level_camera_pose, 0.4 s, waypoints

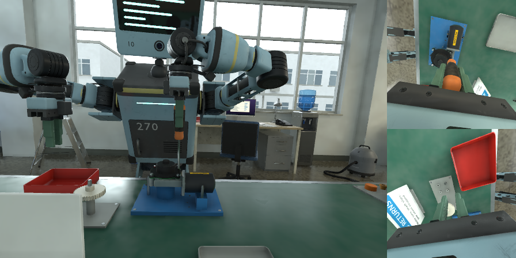R -384 131 535, 0 100 -1, -3 1 100, 19. L -37 64 550, 1 100 0, 1 0 -100, 29. Base. Camera 318, 1 15 99, 100 -4 0
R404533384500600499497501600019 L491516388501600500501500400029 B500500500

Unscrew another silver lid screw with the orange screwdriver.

L490516388501600501419501441000
